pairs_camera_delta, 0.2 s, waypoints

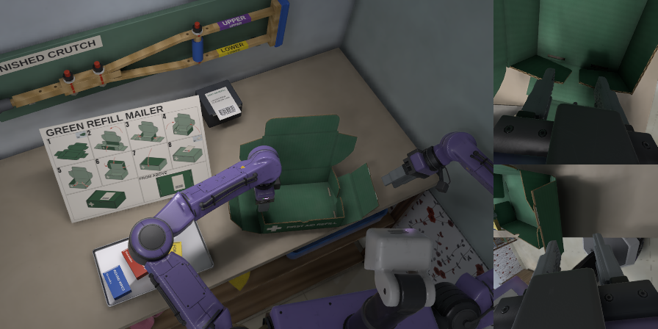R 422 49 1413, -68 46 57, 69 14 71, 46. L 42 95 1383, -1 45 89, 15 88 -45, 55. Base. Camera 2110, 7 -51 -85

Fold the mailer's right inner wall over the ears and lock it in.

R: position x=+3 y=+16 z=+30 rotation rx=-6.2 ry=+0.1 rz=+7.0 | L: position x=-1 y=+4 z=+8 rotation rx=-0.4 ry=+0.1 rz=-0.1 grip=+1 | base forward=+0 left=+0 turn_left=+0.0
